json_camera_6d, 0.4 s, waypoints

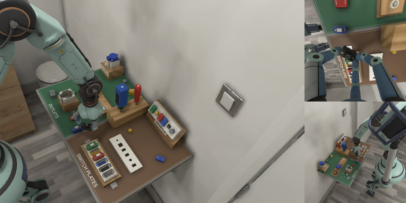R -251 98 1048, -14 65 75, 99 13 7, 27, tips 0 -46 147, 8 6 147, -7 5 146. Base. Camera 1776, 14 -66 -74
{"arm": {"position": [-0.251, 0.098, 1.048], "rotation": [0.051, -0.747, 0.663, 0.989, 0.131, 0.072], "gripper": 0.027, "thumb": [0.000, -0.046, 0.147], "index": [0.008, 0.006, 0.147], "middle": [-0.007, 0.005, 0.146]}, "base": [0.000, 0.000, 0.000]}

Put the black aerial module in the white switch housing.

{"arm": {"position": [-0.188, 0.186, 0.993], "rotation": [-0.422, -0.713, 0.560, 0.896, -0.236, 0.375], "gripper": 0.013, "thumb": [0.000, -0.035, 0.145], "index": [0.003, -0.001, 0.143], "middle": [-0.003, 0.000, 0.143]}, "base": [0.000, 0.000, 0.000]}
